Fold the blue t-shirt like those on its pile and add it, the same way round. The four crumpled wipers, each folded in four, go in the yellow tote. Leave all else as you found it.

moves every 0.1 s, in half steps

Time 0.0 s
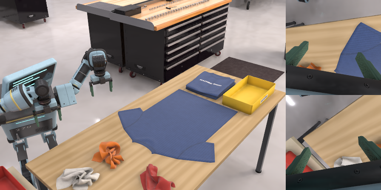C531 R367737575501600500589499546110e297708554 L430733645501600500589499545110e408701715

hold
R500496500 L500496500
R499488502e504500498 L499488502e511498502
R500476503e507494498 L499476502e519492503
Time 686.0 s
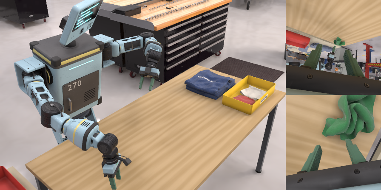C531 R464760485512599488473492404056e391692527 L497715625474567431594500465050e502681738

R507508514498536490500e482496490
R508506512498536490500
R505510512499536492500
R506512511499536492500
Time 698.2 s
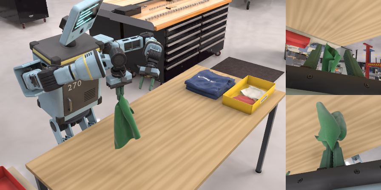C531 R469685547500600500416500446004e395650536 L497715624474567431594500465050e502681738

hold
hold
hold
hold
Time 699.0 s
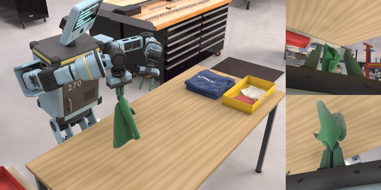C531 R469685547500600500416500446004e395650536 L497715625474567431594500465050e502681738

hold
hold
hold
hold
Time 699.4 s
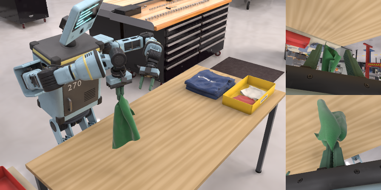C531 R469685547500600500416500446004e395650536 L497715625474567431594500465050e502681738

hold
hold
hold
hold
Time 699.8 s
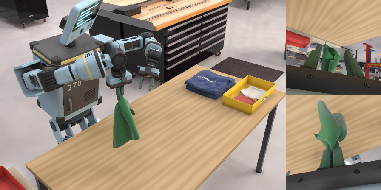C531 R469685547500600500416500446004e395650536 L497715625474567431594500465050e502681738

hold
hold
hold
hold
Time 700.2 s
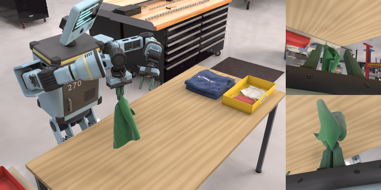C531 R469685547500600500416500446004e395650536 L497715625474567431594500465050e502681738

hold
hold
hold
hold
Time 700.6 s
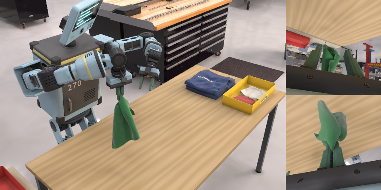C531 R469685547500600500416500446004e395650536 L497715625474567431594500465050e502681738

hold
hold
hold
hold
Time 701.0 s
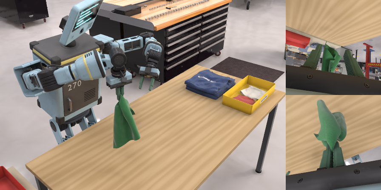C531 R469685547500600500416500446004e395650536 L497715625474567431594500465050e502681738

hold
hold
hold
hold
